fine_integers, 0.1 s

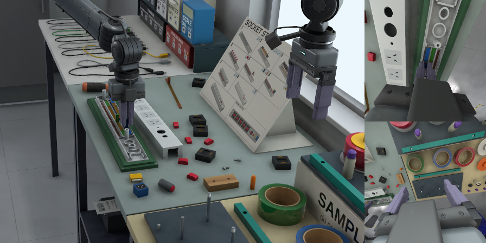R 345 -408 314, 0 0 -100, 0 -100 0, 94. L 115 119 48, 0 -2 -100, -100 1 0, 8. Base. Camera -280 -1317 786, 33 83 -44, 94 -34 5
34530,-40795,31362,31416,3,1,9400,11458,11857,4835,21985,-22186,181,755,0,0,0

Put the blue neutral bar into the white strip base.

34540,-40787,31355,31416,2,1,9400,11538,12075,4899,21947,-22244,174,0,-2,-3,2
